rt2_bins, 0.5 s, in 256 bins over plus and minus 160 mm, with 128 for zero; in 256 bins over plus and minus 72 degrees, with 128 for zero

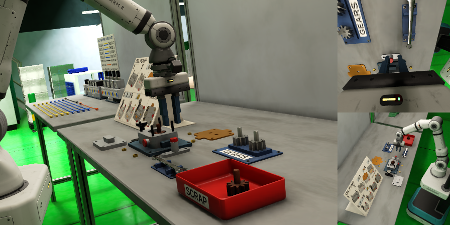R 527 36 105, 0 0 -100, -97 -26 0, 23. Camera 355 -971 301, 16 97 -17, 97 -18 -13

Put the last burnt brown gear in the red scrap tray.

0 115 218 122 128 128 128 202
